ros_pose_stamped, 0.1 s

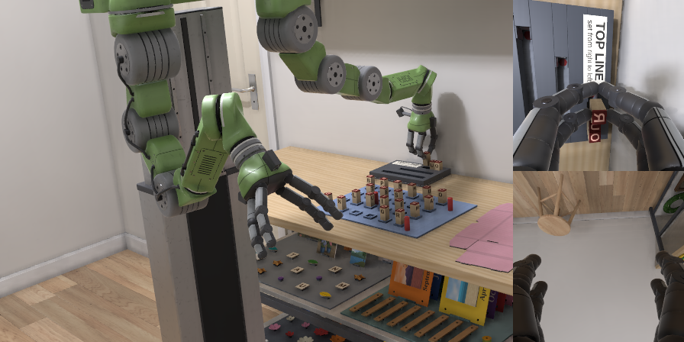R 566 -238 1083, 71 0 -71, 0 100 0, 126, tips 18 -74 147, 18 74 147, -18 74 147, -18 -74 147. L -21 813 875, -19 17 -97, -6 98 19, 0, tips 18 6 146, 18 -7 146, -18 -15 147, -18 16 147. Base. Camera 1406 -957 1518, -76 58 -28, 63 77 -10
right_pose: {position: {x: 0.5662, y: -0.2383, z: 1.0829}, orientation: {x: -0.001, y: 0.924, z: -0.001, w: 0.382}}
right_gripper: {position: 0.1261}
right_thumb: {thumb_x: 0.0184, thumb_y: -0.0738, thumb_z: 0.1467}
right_index: {index_x: 0.0184, index_y: 0.0737, index_z: 0.1467}
right_middle: {middle_x: -0.0184, middle_y: 0.0737, middle_z: 0.1467}
right_ring: {ring_x: -0.0184, ring_y: -0.0737, ring_z: 0.1467}
left_pose: {position: {x: -0.0210, y: 0.8132, z: 0.8750}, orientation: {x: 0.041, y: -0.991, z: -0.090, w: 0.092}}
left_gripper: {position: 0.0000}
left_thumb: {thumb_x: 0.0184, thumb_y: 0.0062, thumb_z: 0.1461}
left_index: {index_x: 0.0184, index_y: -0.0070, index_z: 0.1461}
left_middle: {middle_x: -0.0184, middle_y: -0.0149, middle_z: 0.1470}
left_ring: {ring_x: -0.0184, ring_y: 0.0155, ring_z: 0.1468}
base: {forward: 0.0000, left: 0.0000, turn_left: 0.000}

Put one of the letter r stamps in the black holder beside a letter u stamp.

right_pose: {position: {x: 0.5662, y: -0.2381, z: 1.0829}, orientation: {x: 0.000, y: 0.924, z: 0.000, w: 0.382}}
left_pose: {position: {x: -0.0211, y: 0.8133, z: 0.8721}, orientation: {x: 0.042, y: -0.991, z: -0.092, w: 0.092}}
left_thumb: {thumb_x: 0.0184, thumb_y: 0.0038, thumb_z: 0.1456}
left_index: {index_x: 0.0184, index_y: -0.0038, index_z: 0.1449}
left_middle: {middle_x: -0.0184, middle_y: -0.0085, middle_z: 0.1449}
left_ring: {ring_x: -0.0184, ring_y: 0.0096, ring_z: 0.1447}
